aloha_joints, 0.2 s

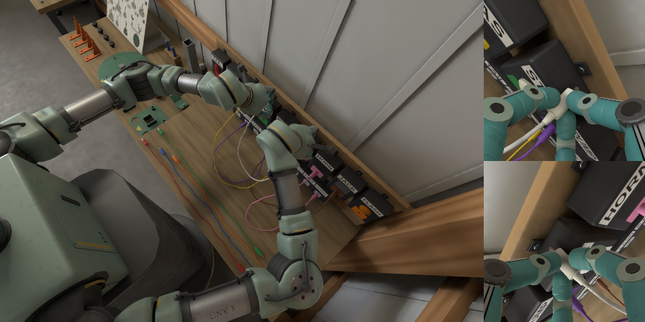R joints 79 30 -66 96 78 -106 -89, 680 -158 273, 67 -1 -74, -74 1 -67, 10, tips 0 -12 145, 13 5 145, -12 5 145. L joints 80 11 -68 85 75 -110 -82, 683 19 274, 67 -1 -74, 74 -1 67, 9, tips 0 11 145, 13 -6 145, -13 -5 145. Torso joints 413. Base. Camera 298 -285 894, 28 30 -91, 76 -65 2
[1.399, 0.198, -1.183, 1.485, 1.306, -1.927, -1.433, 0.07, 0.000, 0.011, 0.145, 0.013, -0.006, 0.145, -0.013, -0.005, 0.145, 1.373, 0.521, -1.150, 1.667, 1.361, -1.844, -1.557, 0.07, 0.000, -0.012, 0.145, 0.013, 0.005, 0.145, -0.012, 0.005, 0.145, 0.413, 0.000, 0.000, 0.000]

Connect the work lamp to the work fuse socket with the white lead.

[1.380, 0.208, -1.197, 1.529, 1.235, -1.913, -1.402, 0.00, 0.000, 0.010, 0.145, 0.008, -0.006, 0.143, -0.008, -0.004, 0.143, 1.347, 0.535, -1.151, 1.712, 1.283, -1.816, -1.543, 0.00, 0.000, -0.011, 0.144, 0.009, 0.005, 0.144, -0.008, 0.004, 0.144, 0.413, 0.000, 0.000, 0.000]
